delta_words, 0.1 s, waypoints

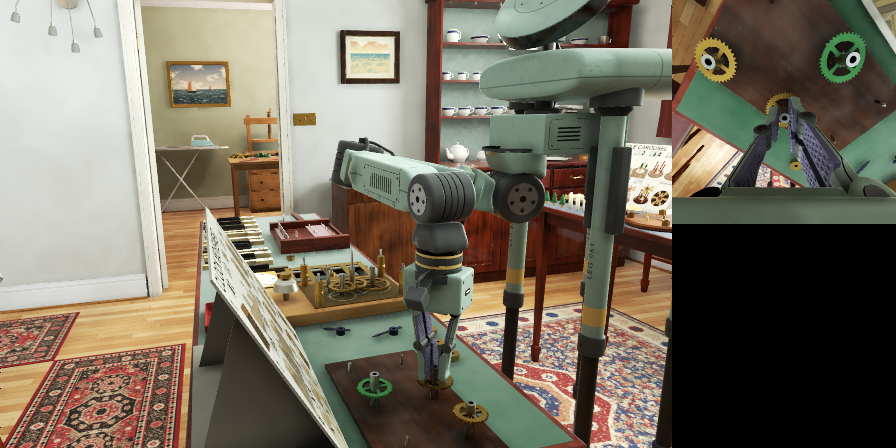R 137 354 644, 0 100 0, -83 0 56, 11. Base. Camera 415, 0 22 98, 100 2 0

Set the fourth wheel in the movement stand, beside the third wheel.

R left 1 up 22 away 1 tipaway 0 close 11 B500500500
